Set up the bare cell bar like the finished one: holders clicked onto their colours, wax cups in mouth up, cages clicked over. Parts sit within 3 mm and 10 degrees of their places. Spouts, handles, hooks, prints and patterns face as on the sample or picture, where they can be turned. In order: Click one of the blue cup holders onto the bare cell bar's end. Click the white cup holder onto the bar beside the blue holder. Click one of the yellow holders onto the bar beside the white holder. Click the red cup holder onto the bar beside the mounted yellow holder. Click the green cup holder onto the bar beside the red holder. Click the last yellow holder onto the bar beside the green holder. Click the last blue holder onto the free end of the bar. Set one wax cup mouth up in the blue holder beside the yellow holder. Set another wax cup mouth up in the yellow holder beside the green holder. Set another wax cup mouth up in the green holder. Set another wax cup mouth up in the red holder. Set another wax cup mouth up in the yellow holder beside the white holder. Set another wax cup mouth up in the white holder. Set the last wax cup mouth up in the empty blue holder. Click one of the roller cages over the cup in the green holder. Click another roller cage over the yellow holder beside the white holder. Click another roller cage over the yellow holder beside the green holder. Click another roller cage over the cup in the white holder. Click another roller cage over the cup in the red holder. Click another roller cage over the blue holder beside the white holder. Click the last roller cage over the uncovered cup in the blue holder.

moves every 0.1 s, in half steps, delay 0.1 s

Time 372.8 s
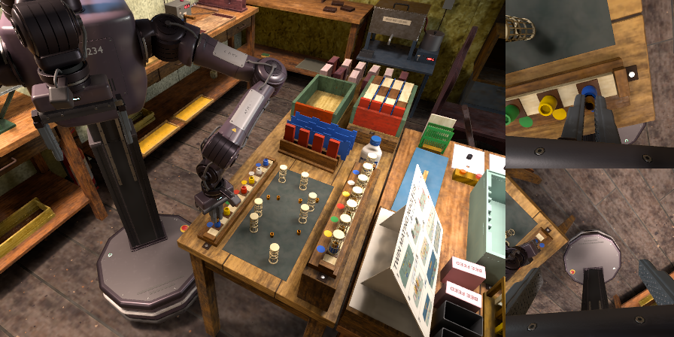C542 R430594364500600500410500456110e355512405 L477700407500600500425500433011e513608466

L496508501
L498510501
L498510501
hold
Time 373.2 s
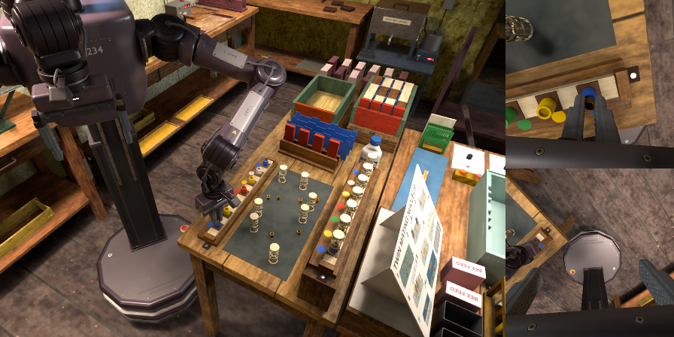C542 R430594364500600500410500456110e355512405 L477701407500600500425500433011e513608466

hold
hold
L498506501
L498500501500500500513
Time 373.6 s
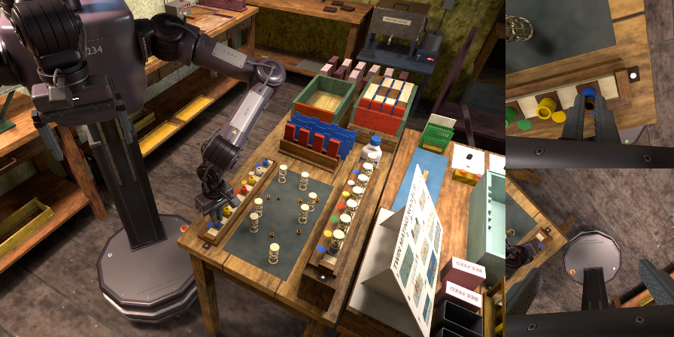C542 R430594364500600500410500456110e356512405 L477701407500600500425500433011e513608466

hold
L498498501
hold
hold
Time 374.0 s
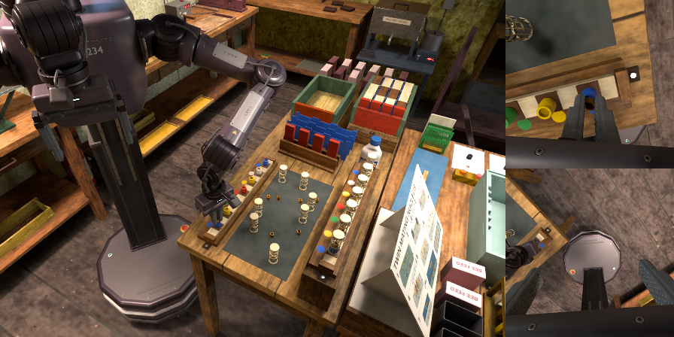C542 R430594364500600500410500456110e355512405 L477701407500600500425500434012e513608466

hold
hold
L499488503
L503476501
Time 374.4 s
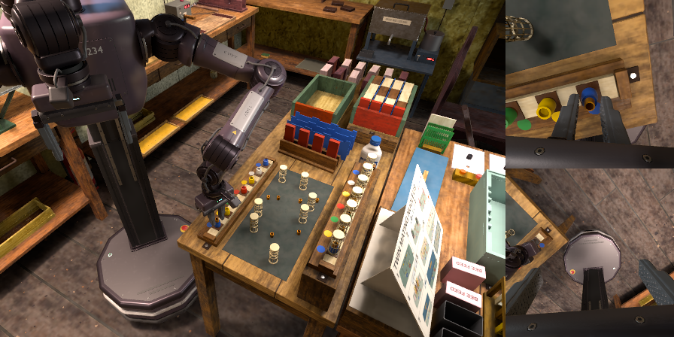C542 R430594364500600500410500456110e355512405 L477700407500600500425500434024e513608466

L518456498
L537442498e513456508
L557442495e515448514
L576454493
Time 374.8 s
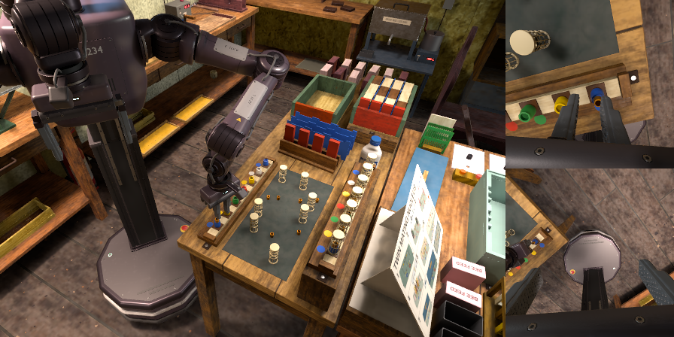C542 R430594364500600500410500456110e355512405 L485689406500600500425500434024e516600469

L587480493
L588504492
L590526492
L588544491
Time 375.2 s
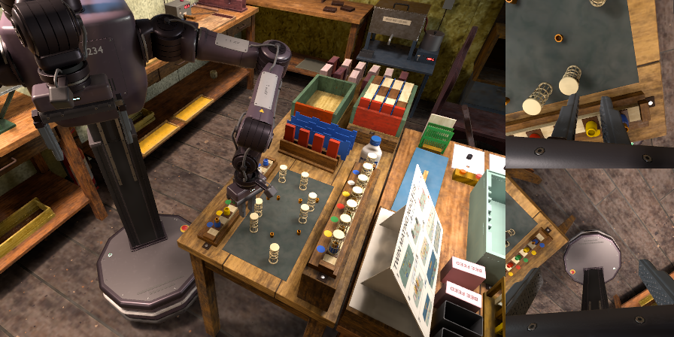C542 R430594364500600500410500456110e355512405 L505690404500600500425500433024e516597472

L574560493
L560566496
L541560496
L521550499
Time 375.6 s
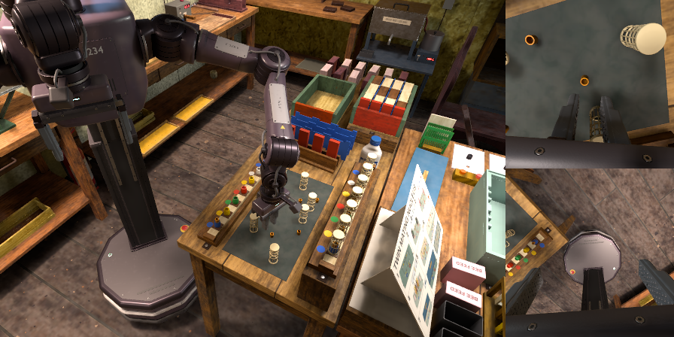C542 R430594364500600500410500456110e355512405 L519702403500600500425500433024e516601470

L506534500
L498520501
hold
L496500501
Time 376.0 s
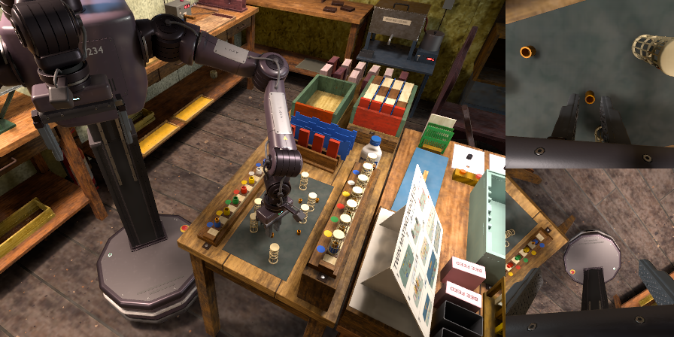C542 R430594364500600500410500456110e355512405 L521709402500600500425500434024e515604467

hold
hold
L498508501
L498516501
L496516501
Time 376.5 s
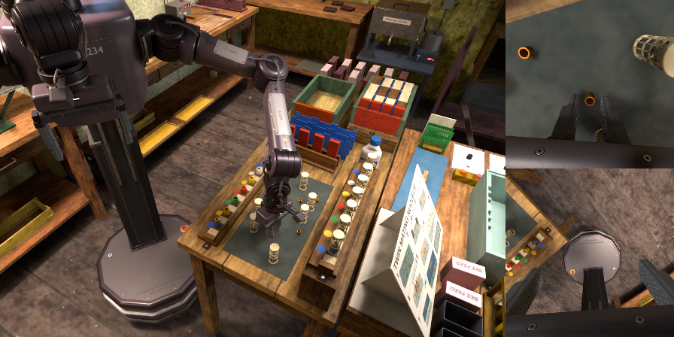C542 R430594364500600500410500456110e355512405 L521711402500600500425500434024e514605467

L498510501500500500485
L498506501
hold
L496500501
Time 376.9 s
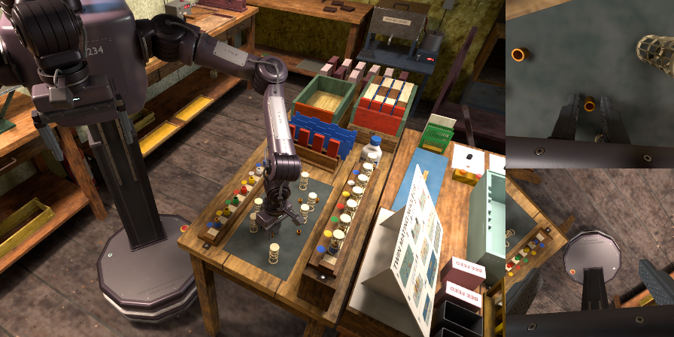C542 R430594364500600500410500456110e355512405 L521713402500600500425500434011e514606466

hold
hold
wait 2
L498486501
L498470501
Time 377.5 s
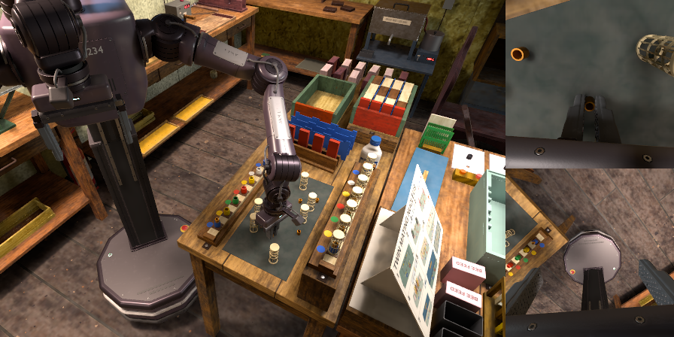C542 R430594364500600500410500456110e355512405 L521712402500600500425500434011e514606466

L496446501
L491426505
L474420511500502500500
L456428520500506500500
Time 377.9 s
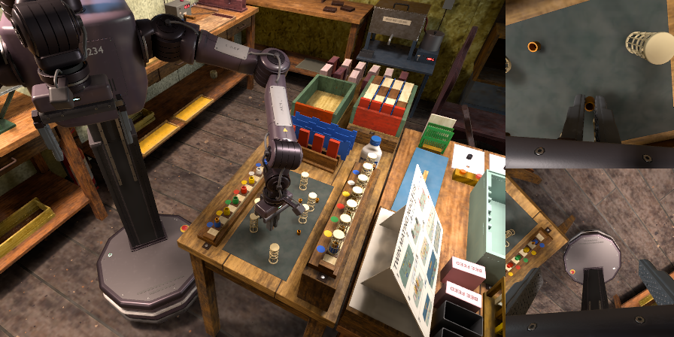C542 R430594364500600500410500456110e355512405 L519700403500600500425500434011e515602470

L435450531500508500500
L416472538500510500500
L406490541502514499500e501494521
L406504541502514499500e500500511
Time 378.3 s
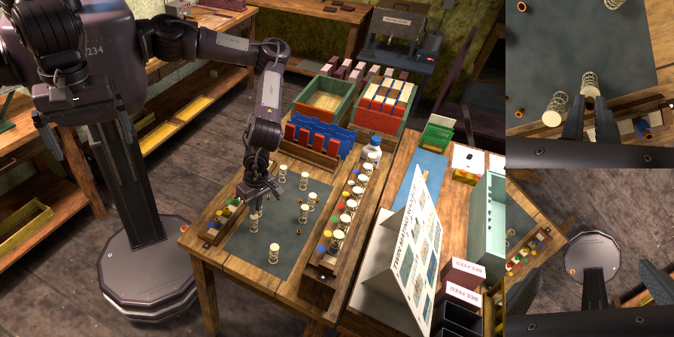C542 R430594364500600500410500456110e355512405 L504691410501600499421500439011e516597478

L414520539501512502500e498508505
L423532535501510502500e497514499
L443530526500506500500
L465522514500504500500
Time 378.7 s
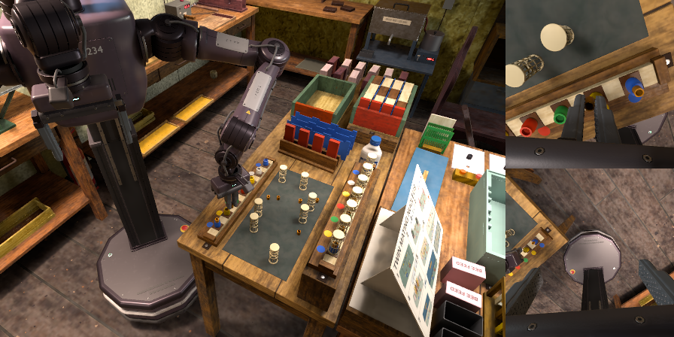C542 R430594364500600500410500456110e355512405 L485697418500600500416500447011e516599479

L481512507
L492502503
hold
hold
L498502501
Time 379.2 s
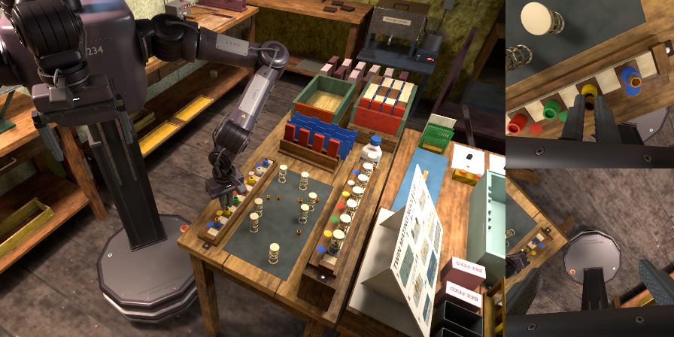C542 R430594364500600500410500456110e355512405 L483698419500600500415500447011e516600479

L498506501
L498508501
L498508501
L498506501
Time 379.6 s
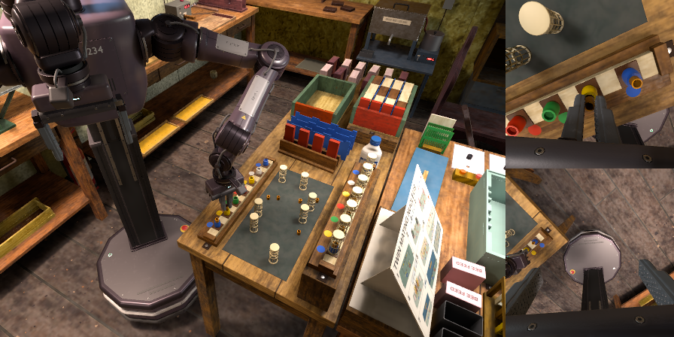C542 R430594364500600500410500456110e355512405 L483700419500600500415500447011e515601478

L498506501
L498510501
L498512501
hold
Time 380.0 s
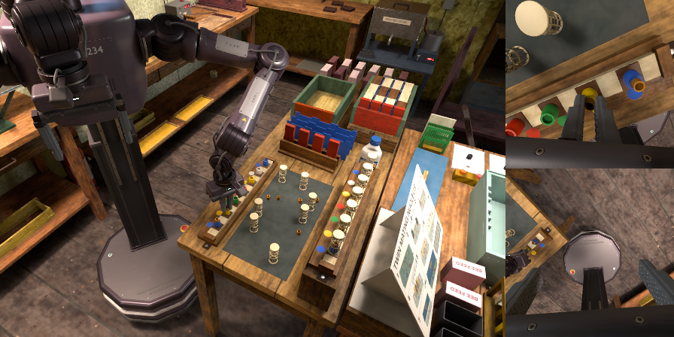C542 R430594364500600500410500456110e355512405 L483701419500600500415500447011e515601478

hold
hold
L498504501
L498500501500500500513
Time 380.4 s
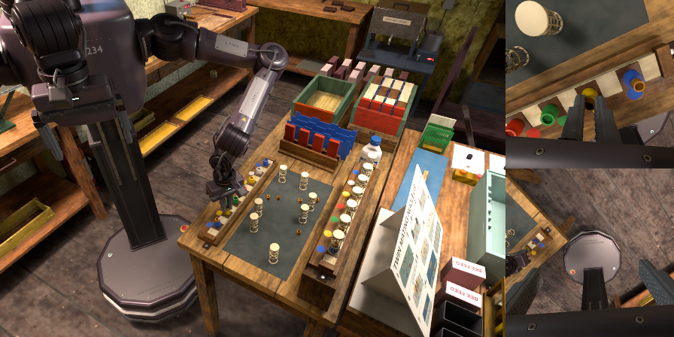C542 R430594364500600500410500456110e356512405 L483701419500600500415500447011e515602478

L498498501
hold
hold
L497496503
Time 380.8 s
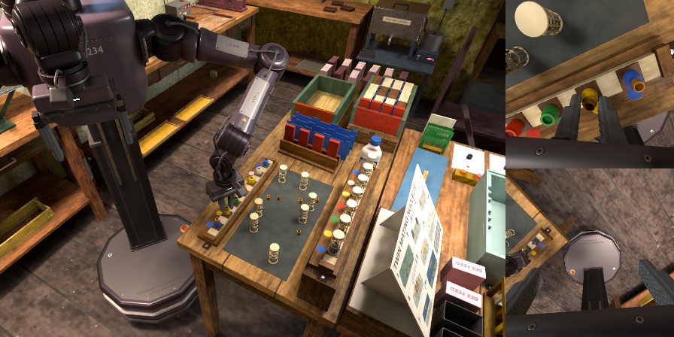C542 R430594364500600500410500456110e355512405 L484701419500600500415500447024e515602478

L497488503
L498478501
L506468498
L516464497500498500500
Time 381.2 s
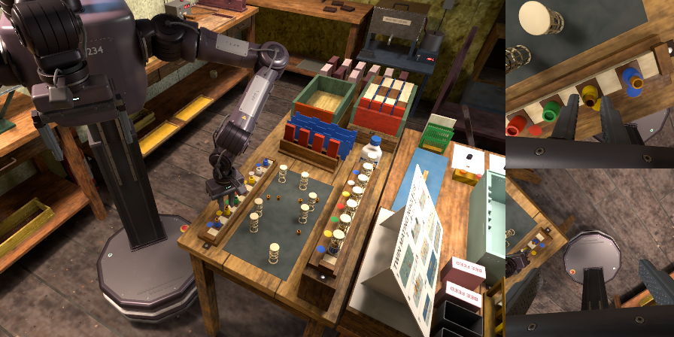C542 R430594364500600500410500456110e355512405 L484698419500600500415500447024e516600479

L533474493500496500500
L553488488500494500500
L570496482500492500500
L582498480500490500500
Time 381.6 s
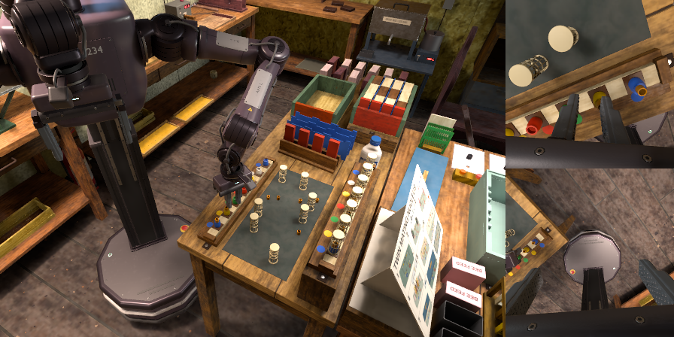C542 R430594364500600500410500456110e355512405 L493694417500600500417500444024e516597481

L588498480499488498500
L588500480499486498500
L588506480500486500500
L588516480500488500500e501504468
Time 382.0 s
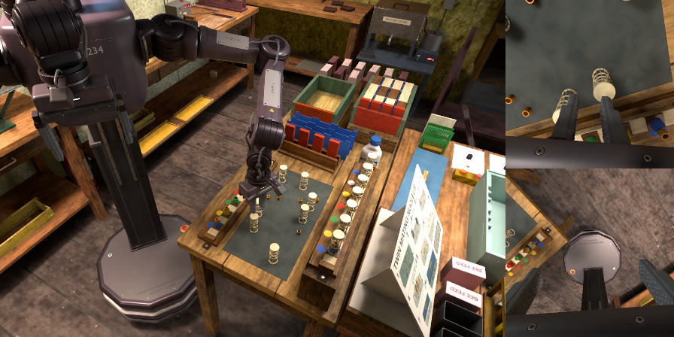C542 R430594364500600500410500456110e355512405 L513694412500600500423500437024e516597479

L586530480499488498500
L586542480499488498500
L579550483499490498500
L567548485499492498500
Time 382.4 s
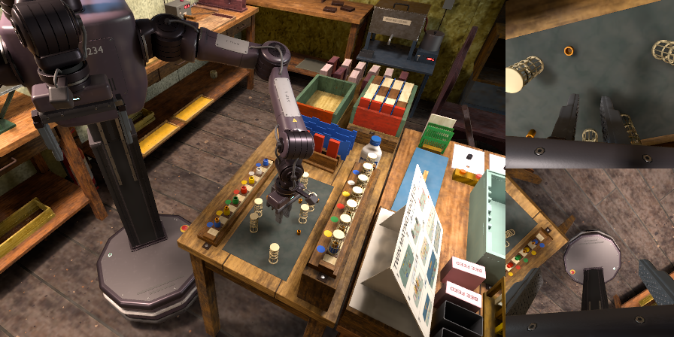C542 R430594364500600500410500456110e355511405 L533702407499600500429500430024e516601470

L545534491
L526518495499496498500
L511506500
hold
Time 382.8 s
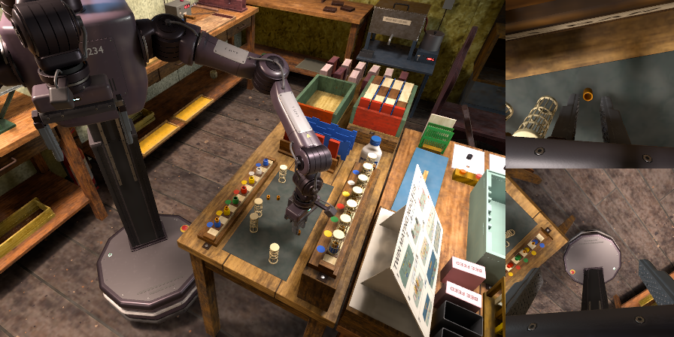C542 R430594364500600500410500456110e355511405 L543709405500600500432500427024e514604464

hold
hold
L498508501
L498516501
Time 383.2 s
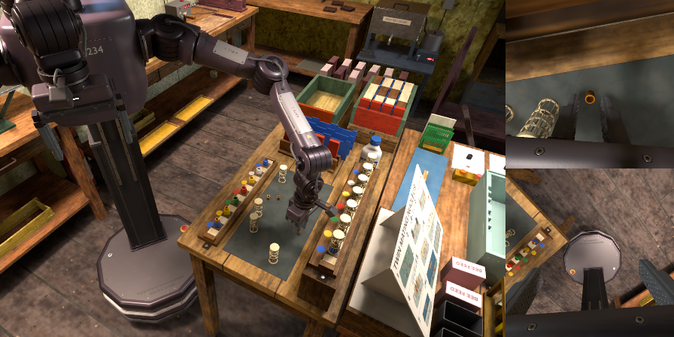C542 R430594364500600500410500456110e355511405 L543709405500600500432500427024e514604464

L496514501
L496510501500500500485
L496506501
L496502501
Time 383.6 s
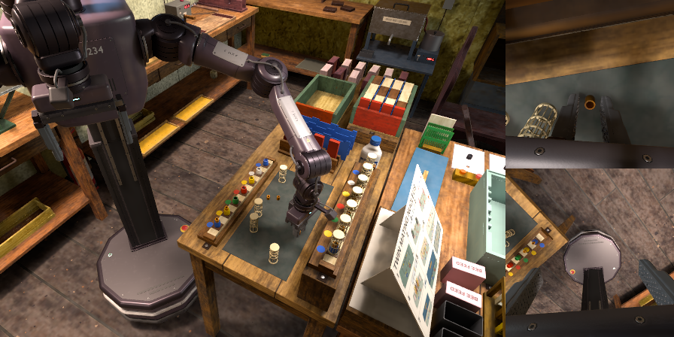C542 R430594364500600500410500456110e355511405 L543713405500600500432500427024e513606463

L498500501
hold
hold
hold
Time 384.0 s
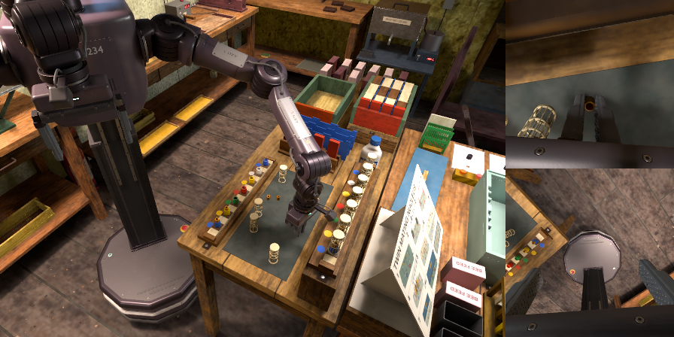C542 R430594364500600500410500456110e355511405 L543713405500600500432500427011e513606462

hold
L491490505500502500500
L482480508
L467466516500504500500
L455452524500506500500
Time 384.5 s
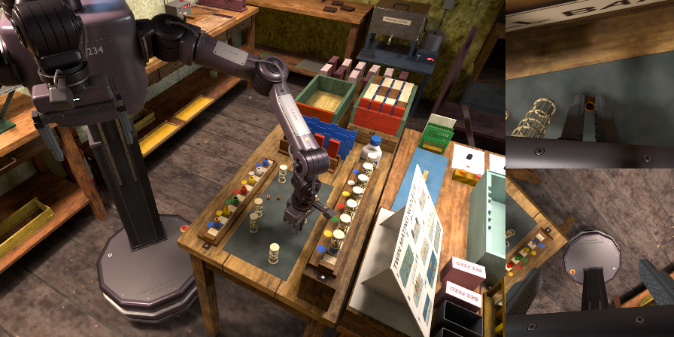C542 R431594364500600500410500456110e355511405 L540711406500600500431500428011e514605465

L443438531500506500500
L432432534500508500500
L427438534500510500500
L428448536500512500500
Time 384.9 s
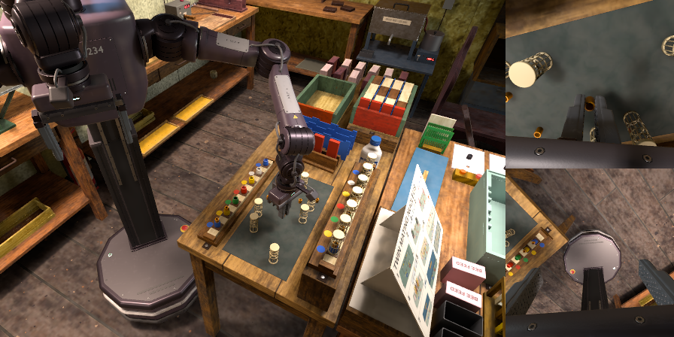C542 R430594364500600500410500456110e355511405 L526696414501600500426500433011e516597481

L428466536501512502500
L426482536501512502500
L426492536500512500500
L428498536500510500500
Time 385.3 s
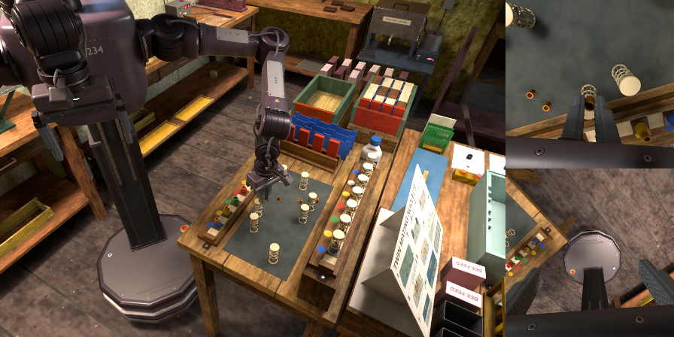C542 R430594364500600500410500456110e355512405 L512691421500600500421500439011e516593488

L428508536501510502500
L429516533501510502500
L438524530500508500500
L451528523500506500500
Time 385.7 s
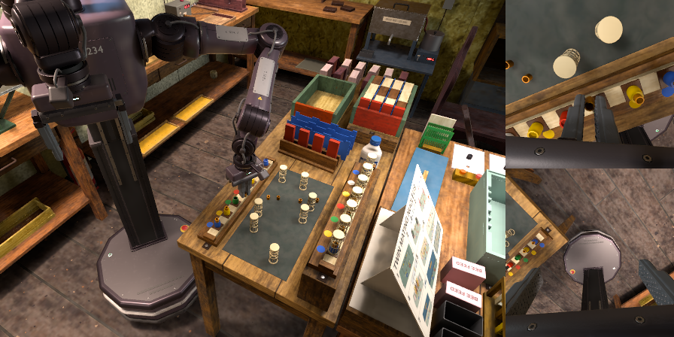C542 R430594364500600500410500456110e355512405 L497694428500600500416500445011e515592492

L466524518
L479514512500502500500
L489504504
L494500502
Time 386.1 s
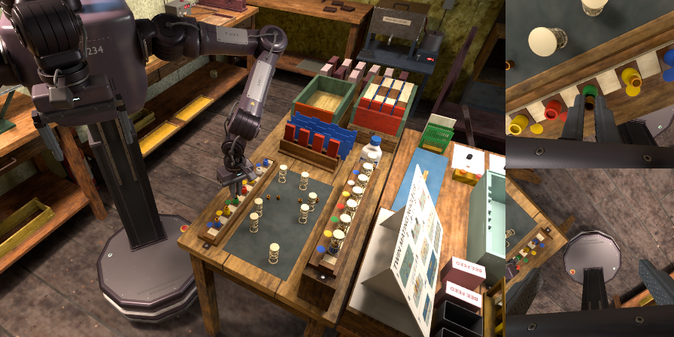C542 R430594364500600500410500456110e355512405 L490698432500600500415500447011e515594492

hold
hold
L498502501
L498506501
L498508501
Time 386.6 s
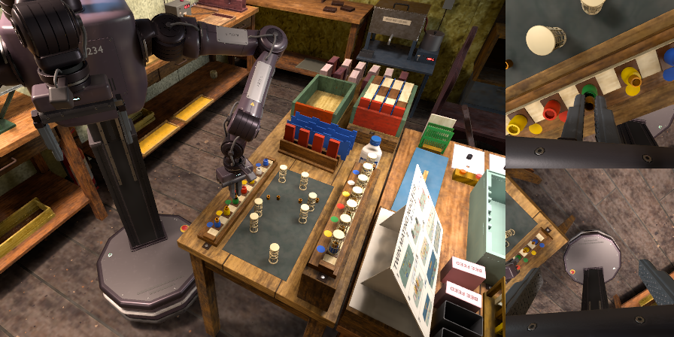C542 R430594364500600500410500456110e355512405 L490699432500600500415500447011e515594492

L498508501e503498490
L498508501
L498508501
L498510501
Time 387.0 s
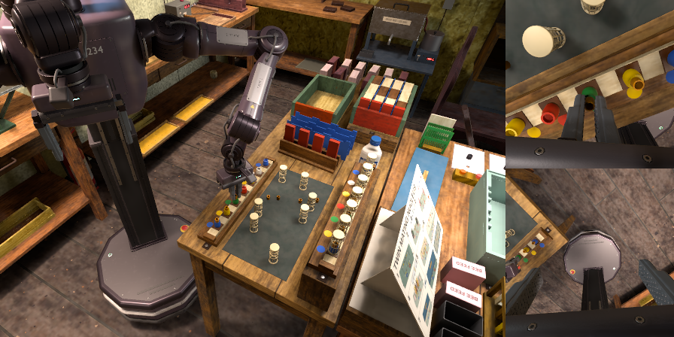C542 R430594364500600500410500456110e355512405 L490701432500600500415500447011e515594491

L498510501
L498510501
hold
hold
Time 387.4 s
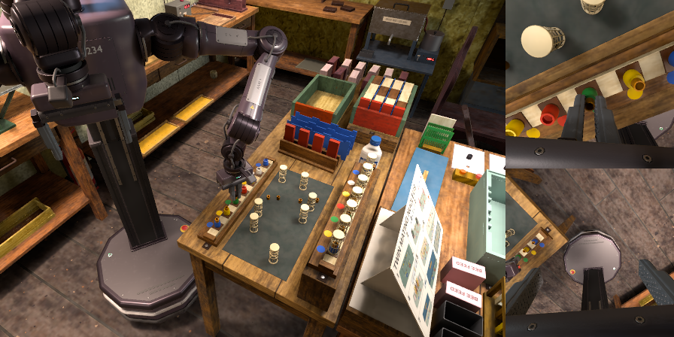C542 R430594364500600500410500456110e356512405 L490701432500600500415500447011e515594491

L499504503
L499500503500500500513
hold
L498498501
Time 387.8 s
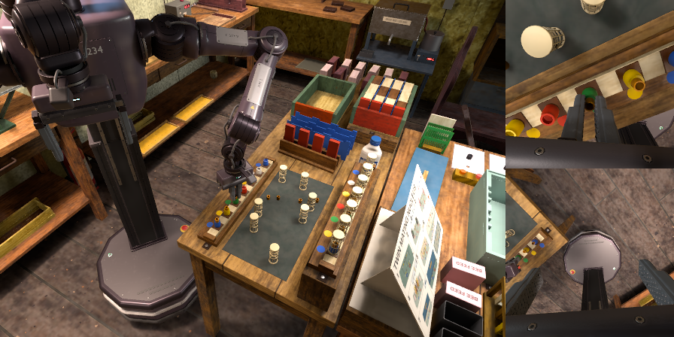C542 R430594363500600500410500456110e355512405 L490701432500600500415500448011e515594491

hold
hold
hold
L496496501
L496488501
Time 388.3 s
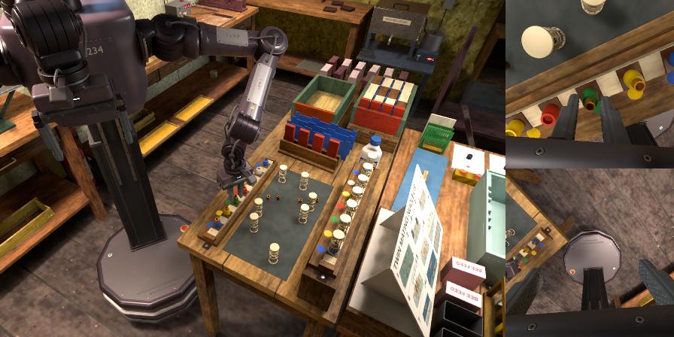C542 R430594364500600500410500456110e355512405 L490701432500600500415500447024e515594491

L499478503
L506474504500498500500
L515476507500494500500
L534488513500490500500
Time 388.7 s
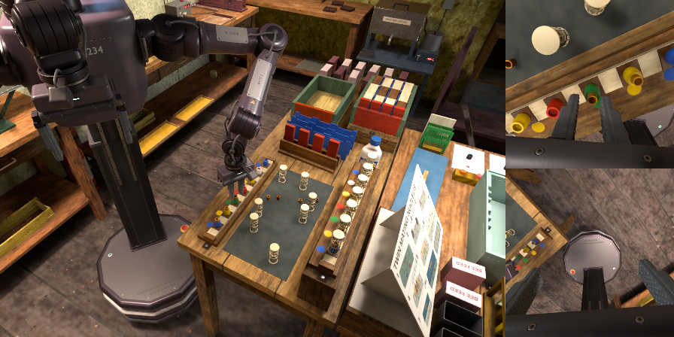C542 R430594364500600500410500456110e355512405 L491697432500600500416500446024e515593493

L555504523500486500500
L570522531500482500500
L580536536499480498500
L578544534499480498500
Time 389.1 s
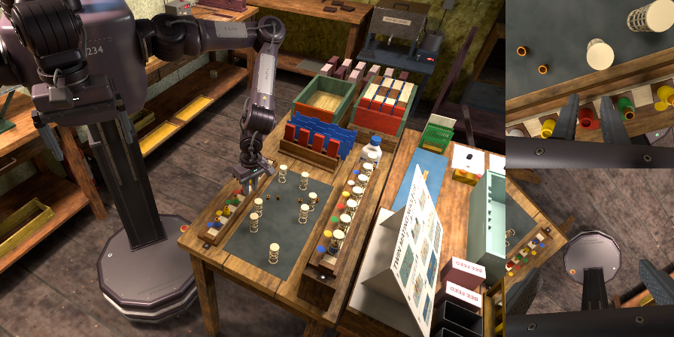C542 R430594364500600500410500456110e355512405 L505700437500600500423500437024e513589498

L565544528500482500500
L545534520500486500500
L525520512500492500500
L510508505
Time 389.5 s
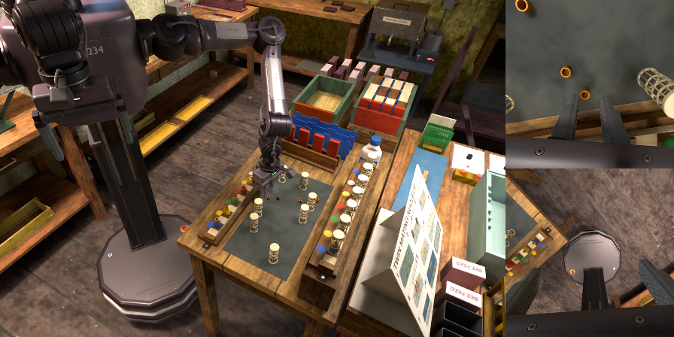C542 R431594364500600500410500456110e355512405 L518708443500600500431500428024e513589499

L501500502
hold
hold
L498506501
L498516501
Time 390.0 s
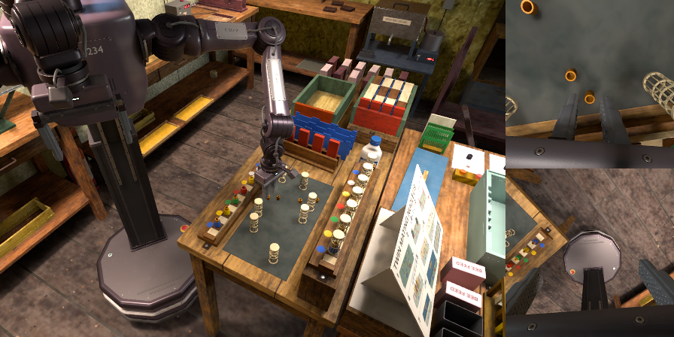C542 R430594364500600500410500456110e355512405 L519709443500600500431500427024e513590498

L498516501
L498512501499500498485
L496508501
hold
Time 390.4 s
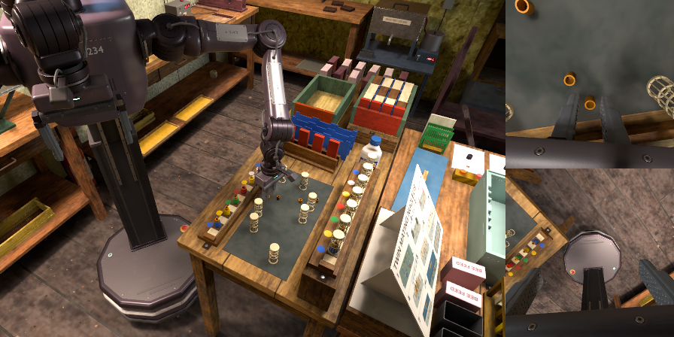C542 R430594364500600500410500456110e355512405 L519713443500600500431500427024e513592497

hold
hold
hold
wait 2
L487488500500504500500
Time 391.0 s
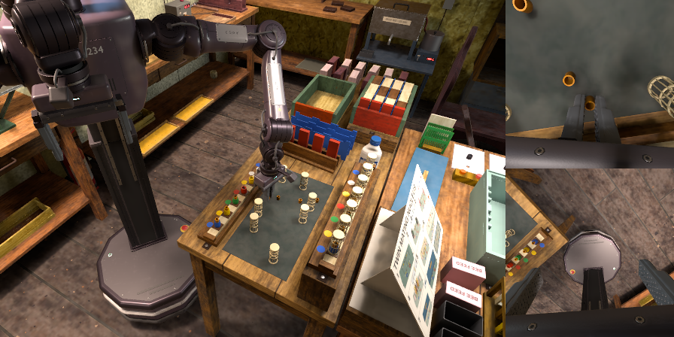C542 R430594364500600500410500456110e355512405 L519713443500600500431500427011e513592497

L473474501500508500500
L452452502500516500500
L432438505500522500500
L424440505500524500500
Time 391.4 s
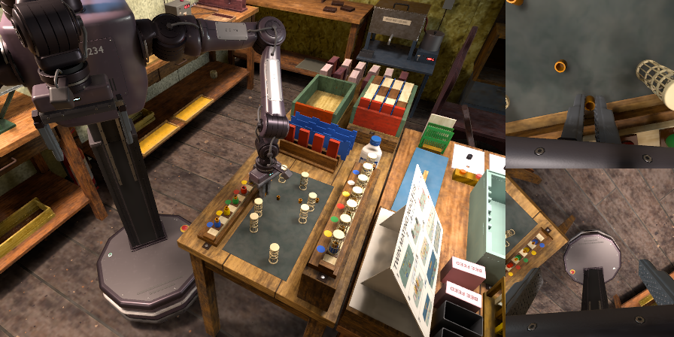C542 R431594364500600500410500456110e355512405 L513708443500600500426500432011e513589500

L425452505500524500500
L446476502500518500500
L467498503500510500500
L484504501
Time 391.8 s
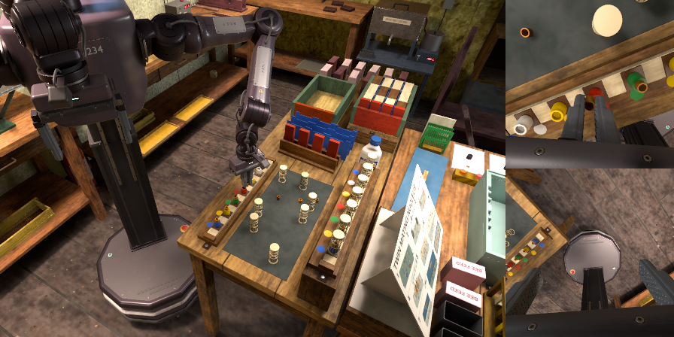C542 R430594364500600500410500456110e355512405 L498698444501600500416500446011e511585504

L492500501501502502500
L496498501
hold
hold
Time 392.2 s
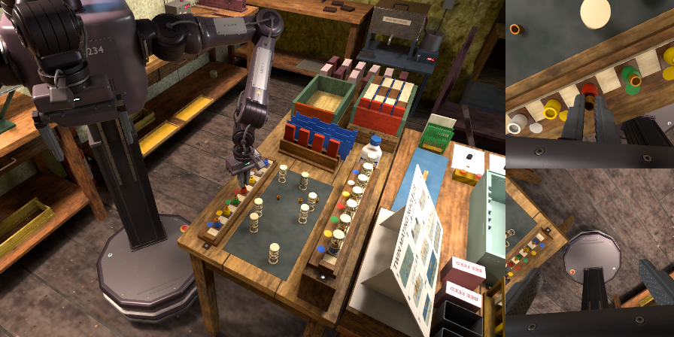C542 R430594364500600500410500456110e355512405 L497698444500600500415500448011e512585503

L498504501
L498508501
L498508501
L498508501
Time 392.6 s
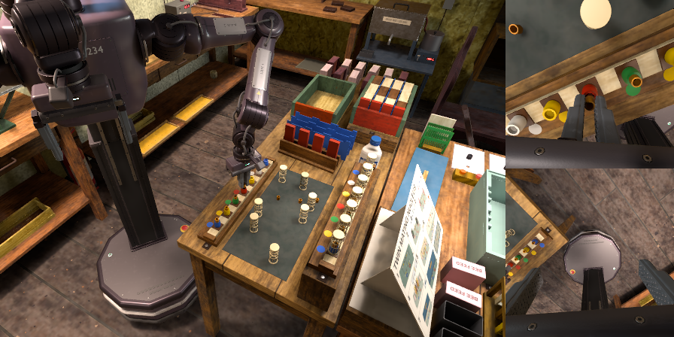C542 R430594364500600500410500456110e355512405 L497699444500600500415500447011e512586503

L496508501
L498506501
L498508501
L498510501
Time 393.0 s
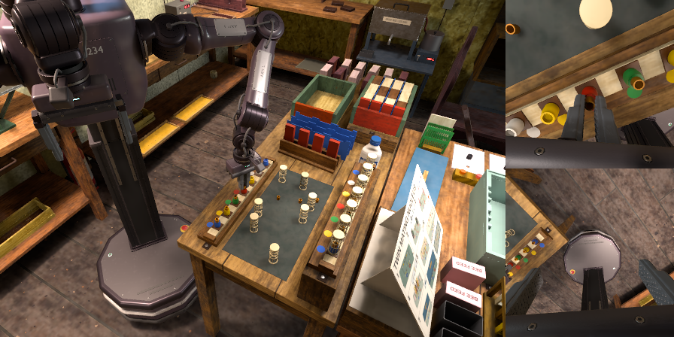C542 R430594364500600500410500456110e355512405 L497701444500600500415500447011e512587502

L499510503
hold
hold
L499504503
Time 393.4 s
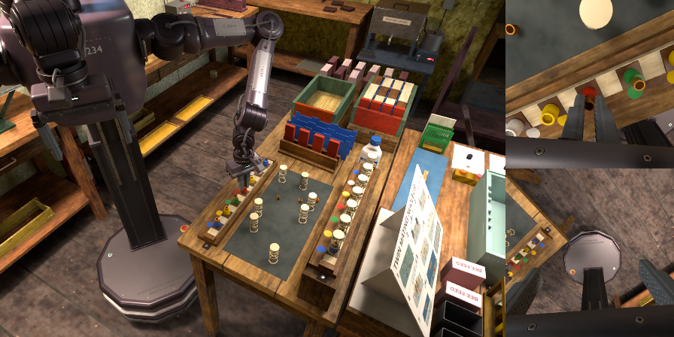C542 R430594364500600500410500456110e355512405 L497701444500600500415500447011e512587502

L499500503500500500513
hold
L498498501
hold
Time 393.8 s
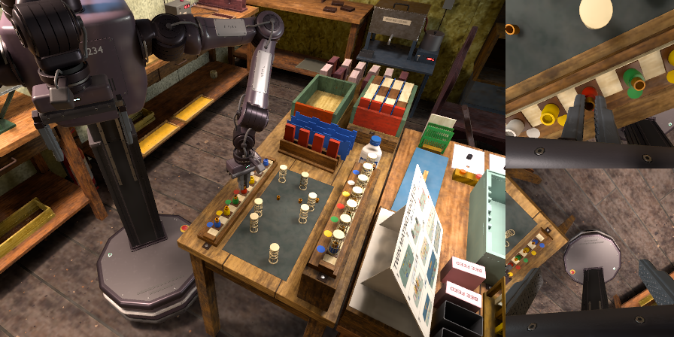C542 R430594364500600500410500456110e355512405 L497701444500600500415500448011e512587502

hold
hold
L496496501
L496488501
